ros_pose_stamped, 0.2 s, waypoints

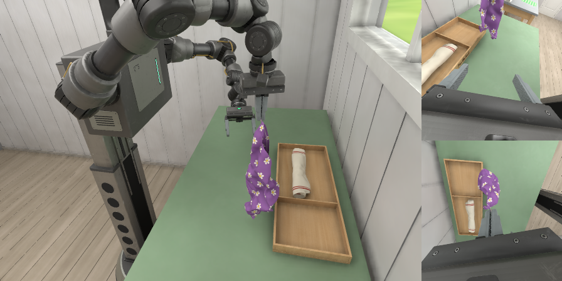R 543 -137 409, -1 0 -100, -95 -31 1, 2. L 441 134 186, 20 -82 -53, -97 -24 0, 100. Base. Camera 599 -807 746, -26 81 -53, 96 26 -7
right_pose: {position: {x: 0.5430, y: -0.1369, z: 0.4088}, orientation: {x: 0.809, y: -0.588, z: -0.003, w: 0.002}}
right_gripper: {position: 0.0018}
left_pose: {position: {x: 0.4408, y: 0.1338, z: 0.1864}, orientation: {x: 0.689, y: -0.540, z: 0.381, w: 0.298}}
left_gripper: {position: 0.0997}
base: {forward: 0.0000, left: 0.0000, turn_left: 0.000}

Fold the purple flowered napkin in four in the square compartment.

right_pose: {position: {x: 0.5428, y: -0.1368, z: 0.4087}, orientation: {x: 0.809, y: -0.588, z: -0.003, w: 0.002}}
right_gripper: {position: 0.0049}
left_pose: {position: {x: 0.4424, y: 0.1315, z: 0.1863}, orientation: {x: 0.690, y: -0.538, z: 0.382, w: 0.298}}
